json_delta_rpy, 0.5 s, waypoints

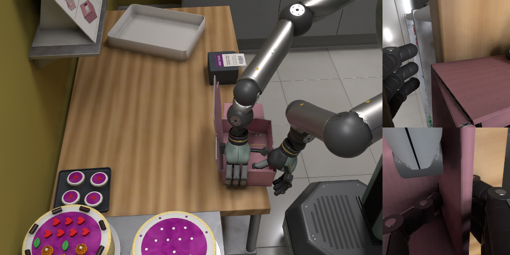R 575 184 846, 4 26 -96, 9 96 26, 4, tips 0 -11 143, 23 10 146, 0 10 146, -23 10 146. L 475 184 821, 39 10 -91, 91 -15 38, 66, tips 0 42 145, 23 -41 147, 0 -41 147, -23 -40 146. Base. Camera 736 1036 1992, -2 -69 -73, -100 5 -2

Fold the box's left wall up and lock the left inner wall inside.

{"right": {"position": {"x": -0.3, "y": -0.5, "z": -0.7}, "rotation": {"roll": -0.1, "pitch": 0.2, "yaw": 0.1}, "grip": 0.07, "thumb": {"thumb_x": 0.0, "thumb_y": -2.2, "thumb_z": 0.4}, "index": {"index_x": 0.0, "index_y": 2.1, "index_z": -0.5}, "middle": {"middle_x": 0.0, "middle_y": 3.3, "middle_z": 0.5}, "ring": {"ring_x": 0.0, "ring_y": 2.3, "ring_z": -0.3}}, "left": {"position": {"x": 0.3, "y": 2.6, "z": -8.9}, "rotation": {"roll": 0.5, "pitch": 1.8, "yaw": 0.3}, "grip": 0.50, "thumb": {"thumb_x": 0.0, "thumb_y": -2.9, "thumb_z": 1.1}, "index": {"index_x": 0.0, "index_y": -0.4, "index_z": 0.0}, "middle": {"middle_x": 0.0, "middle_y": -0.5, "middle_z": 0.0}, "ring": {"ring_x": 0.0, "ring_y": -0.4, "ring_z": 0.0}}, "base": {"forward": -0.1, "left": 0.1, "turn_left": 0.0}}
